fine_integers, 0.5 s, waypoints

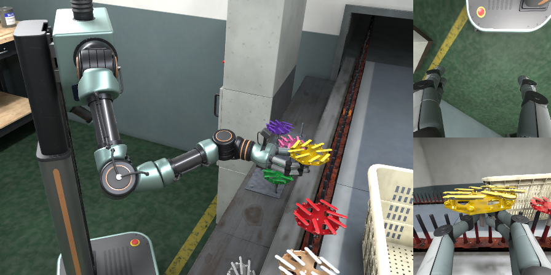R 579 -560 1129, 78 -63 0, -63 -78 0, 8, tips 0 -13 145, 12 12 147, -12 12 146. L 99 302 619, 10 7 -99, -99 3 -10, 126, tips 0 75 146, 12 -74 147, -12 -74 147. Base. Camera 67 -1285 1714, 26 82 -52, 96 -29 3
57940,-55986,112872,18303,-6447,18323,755,0,-1255,14507,1152,1204,14650,-1151,1216,14645,9948,30182,61900,-21053,21639,-243,12610,0,7483,14559,1152,-7365,14673,-1151,-7365,14673,0,0,0

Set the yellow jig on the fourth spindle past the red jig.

60570,-60388,114692,18966,-5648,18936,0,0,166,13868,1151,83,14228,-1151,78,14228,9917,30163,61912,-21049,21636,-249,12610,0,7483,14559,1152,-7365,14673,-1152,-7365,14673,-33,-39,-1
